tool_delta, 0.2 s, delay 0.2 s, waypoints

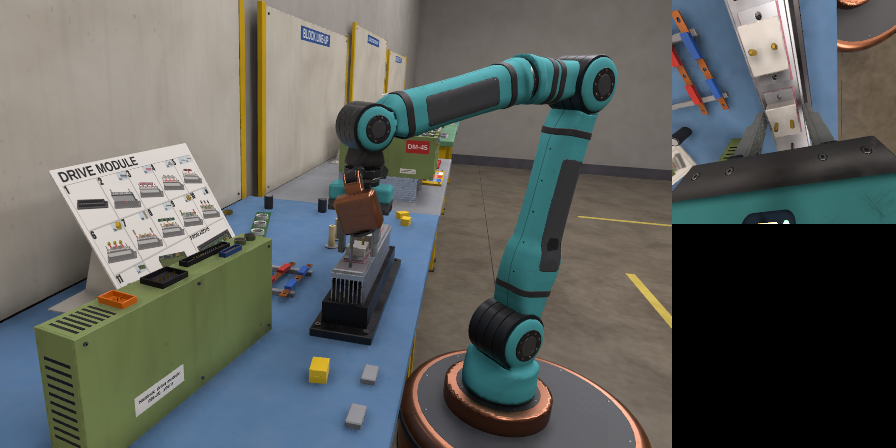R 54 301 870, 0 100 0, 97 0 -25, 50. Camera 433, 1 28 96, 100 -4 0

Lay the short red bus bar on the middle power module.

R501497465500500500498
